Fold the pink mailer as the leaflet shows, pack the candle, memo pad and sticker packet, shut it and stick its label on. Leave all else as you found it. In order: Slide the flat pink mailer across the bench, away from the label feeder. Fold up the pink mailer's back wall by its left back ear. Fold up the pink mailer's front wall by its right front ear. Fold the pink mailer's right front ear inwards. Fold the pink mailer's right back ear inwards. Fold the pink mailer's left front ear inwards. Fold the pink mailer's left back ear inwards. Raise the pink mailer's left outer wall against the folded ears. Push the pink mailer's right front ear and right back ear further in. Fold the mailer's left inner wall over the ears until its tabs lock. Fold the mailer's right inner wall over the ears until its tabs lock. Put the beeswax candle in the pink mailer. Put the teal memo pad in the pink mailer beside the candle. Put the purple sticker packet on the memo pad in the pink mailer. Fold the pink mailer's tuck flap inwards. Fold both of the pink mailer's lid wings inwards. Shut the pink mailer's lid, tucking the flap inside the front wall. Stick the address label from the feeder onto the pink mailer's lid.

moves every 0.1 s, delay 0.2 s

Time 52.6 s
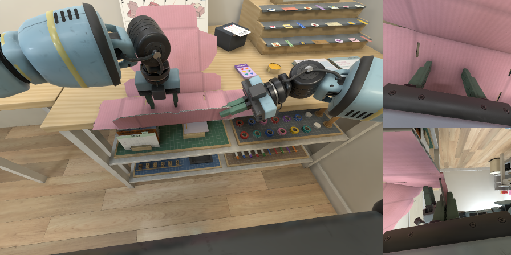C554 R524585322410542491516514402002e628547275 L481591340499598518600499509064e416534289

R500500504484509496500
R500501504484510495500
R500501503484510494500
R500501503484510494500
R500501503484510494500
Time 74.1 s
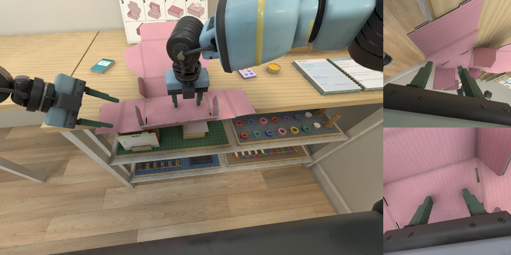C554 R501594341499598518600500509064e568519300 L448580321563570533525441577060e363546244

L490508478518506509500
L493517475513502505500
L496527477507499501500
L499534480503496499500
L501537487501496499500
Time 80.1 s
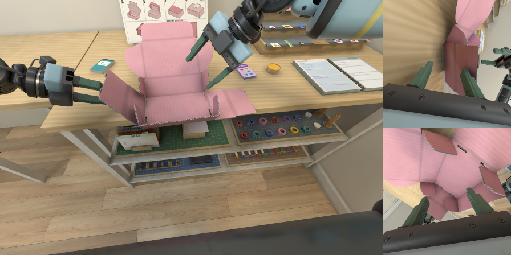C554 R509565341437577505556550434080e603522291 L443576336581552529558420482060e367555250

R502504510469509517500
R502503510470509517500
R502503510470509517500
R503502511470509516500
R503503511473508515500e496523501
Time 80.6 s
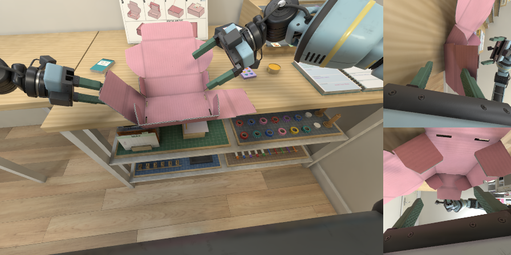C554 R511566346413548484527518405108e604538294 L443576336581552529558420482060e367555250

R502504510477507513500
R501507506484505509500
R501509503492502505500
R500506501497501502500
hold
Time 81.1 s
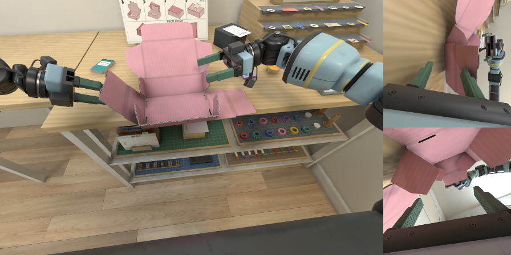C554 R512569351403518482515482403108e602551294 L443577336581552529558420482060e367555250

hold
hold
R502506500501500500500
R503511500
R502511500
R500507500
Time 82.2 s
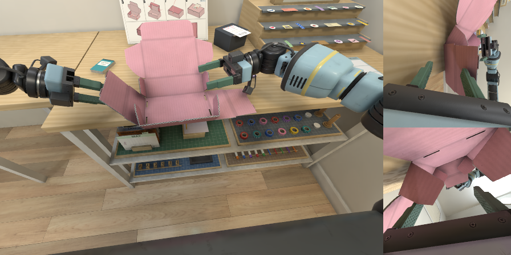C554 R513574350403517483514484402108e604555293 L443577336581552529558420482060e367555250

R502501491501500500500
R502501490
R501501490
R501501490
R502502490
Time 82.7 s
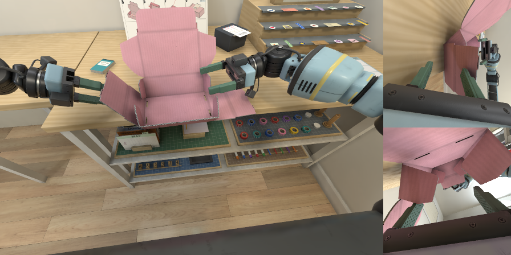C554 R514574345403517484514488402108e609555290 L443576336581552529558420482060e367555250

R502502491
R502502491498500499500
R501502491497500499500e506496497
R501502491498500500496
R502504492
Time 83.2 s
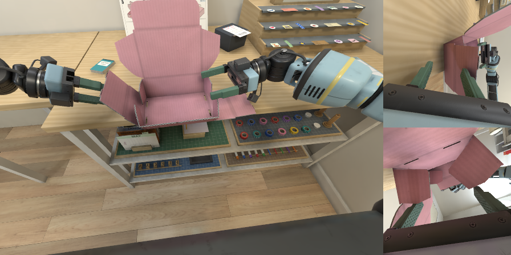C554 R515574340403517484514487402108e613555287 L443577336581552529558420482060e367555250

R502505493501500500500
R501506496505500501500
R500506499507500501492
R499504501
R499504503501500499492
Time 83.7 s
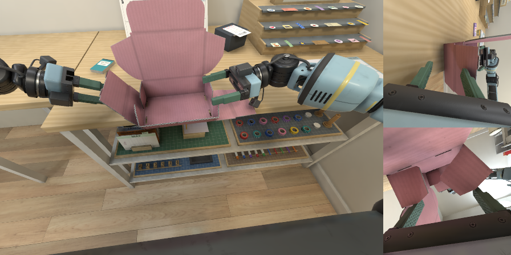C554 R515575336403517485514490401104e616556285 L443576336581552529558420482060e367555250

R499505504
R499504504500500500493
R499505504
R499504504501500499492
R499505504
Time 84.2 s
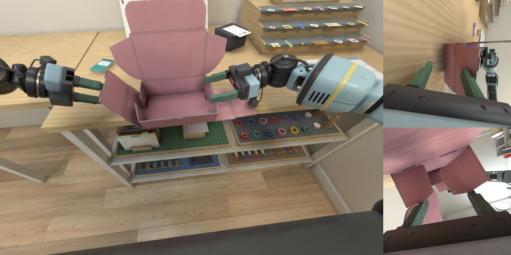C554 R515576337403517485514493401081e615556286 L443576336581552529558420482060e367555250

R499504503502500500493
R499504503503500500500
R500504503503500500493
R500505504504500500500
R499504504504500501500
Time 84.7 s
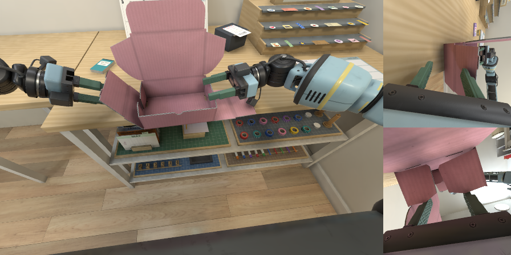C554 R515577339403517485514495401066e614557287 L443576336581552529558420482060e367555250

R499504503503500500500
R500504502
hold
hold
R500490501499500500540
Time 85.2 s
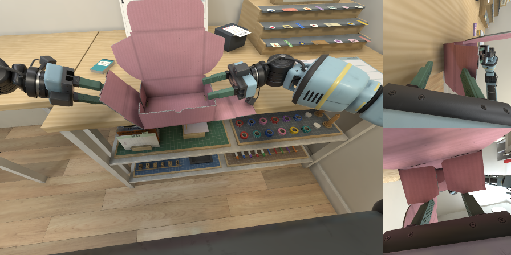C554 R514577340403517486514501401058e613558287 L443576336581552529558420482060e367555250

R500477501499500500540
R500479500500500500536
R500493500
hold
hold
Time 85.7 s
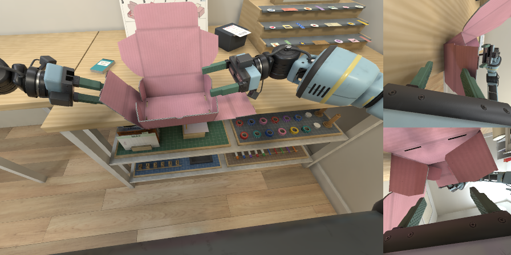C554 R515571340403517486514500401100e614555287 L443576336581552529558420482060e367555250

hold
hold
R499503508493501499506e493495506
R498506515488501498500e487496509
R498507511492501498500
R499507503497500499500
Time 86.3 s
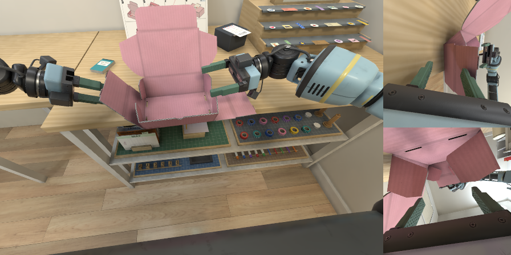C554 R514571341403517486514496401100e613554288 L443576336581552529558420482060e367555250

R500504496499500500500
R501502492
R502503491
R502503491
R502504491501500500500
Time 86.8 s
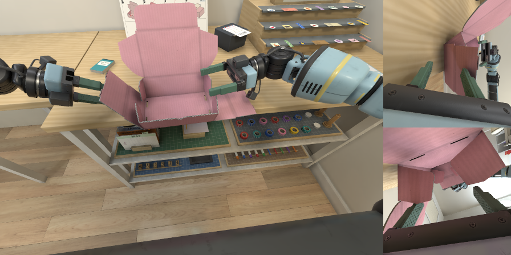C554 R514573342403517485513488402106e611554289 L443576336581552529558420482060e367555250

R501505491503500500500
R501506494506500501500
R500506498507500501487
R500505500504500500500
R500504501501500500481
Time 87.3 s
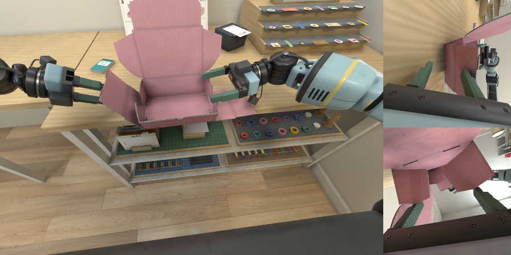C554 R515575338402517486513494401106e615556286 L443576336581552529558420482060e367555250

R500505501
R500504501500500500489
R500505501
R499504501501500499489
R499506501
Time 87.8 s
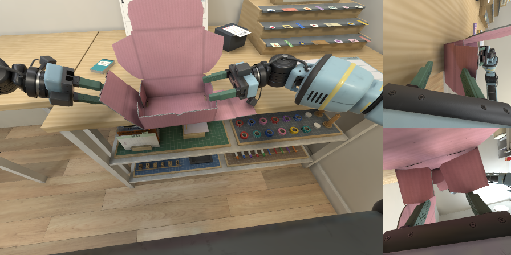C554 R515576339402517487513498401070e614557286 L443576336581552529558420482060e367555250

R499504501501500500500
R500504500
R500504500
hold
hold
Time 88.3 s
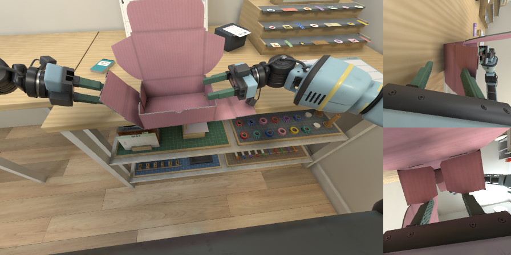C554 R515577339402517487513500401059e614557286 L443576336581552529558420482060e367555250

R500490500500500499540
R500478500
R500480500
R500493499
R500499500
hold
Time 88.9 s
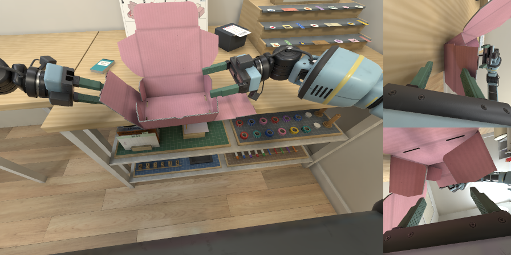C554 R515571339402518487513499401099e615554286 L443576336581552529558420482060e367555250

hold
hold
R499503510494499499507
R498506518488499499500e482498512
R497507513491500499500
R499507503
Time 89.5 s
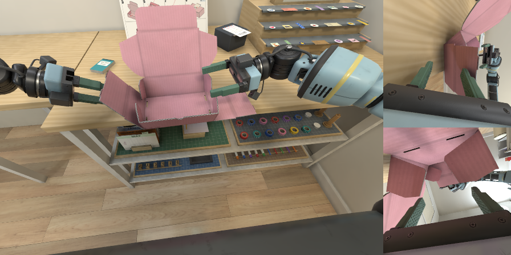C554 R514571341403518486513496401102e613554287 L443576336581552529558420482060e367555250

R501505496
R502502493
R502502491499500500500
R502503490
R502504490501500500500
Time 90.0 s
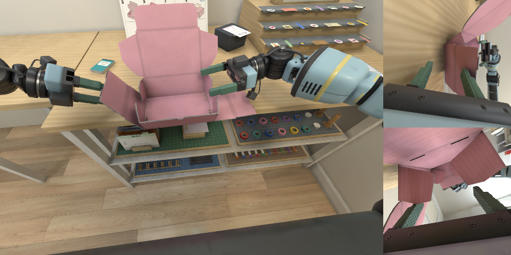C554 R514574343403517485513488402106e611554289 L443576336581552529558420482060e367555250

R501505491504500500500
R501506495506500501500
R500506498507500501487
R500505500
R500504501501500500479
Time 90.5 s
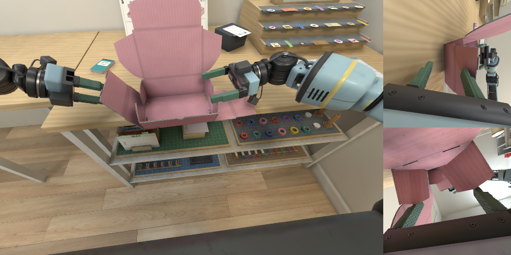C554 R515575338402517486513494401106e615556286 L443576336581552529558420482060e367555250

R500504501
R499504501500500500489
R499505501
R500504501501500499490
R500505501
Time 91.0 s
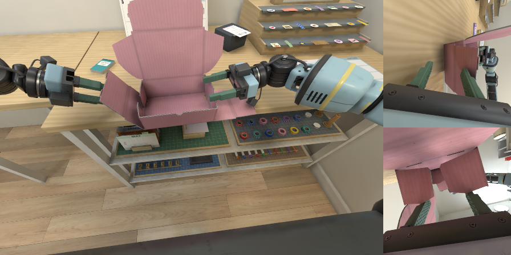C554 R515576339402517487513498401070e614557286 L443576336581552529558420482060e367555250

R500504501501500500500
R500504501
hold
hold
R500490500500500499540
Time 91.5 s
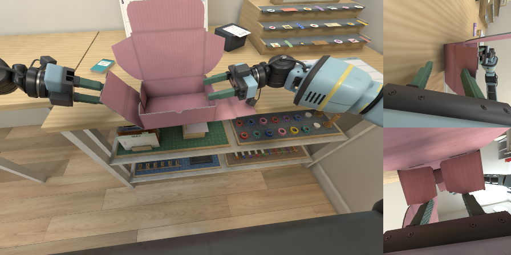C554 R515577339402517487513499401060e614558286 L443576336581552529558420482060e367555250

R500477500
R500479500500500500500
hold
R500500500
hold
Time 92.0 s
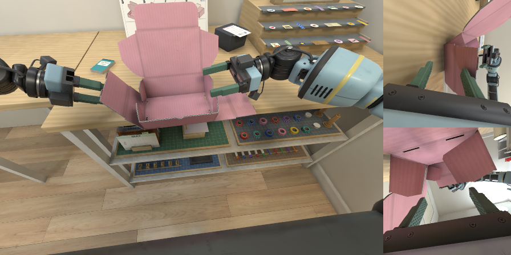C554 R515571339402518487513499401097e615554286 L443576336581552529558420482060e367555250

hold
hold
R498503510494500499507
R497506518488500498500e482498513
R498507513e487499509
R499507504497500500500e495502503
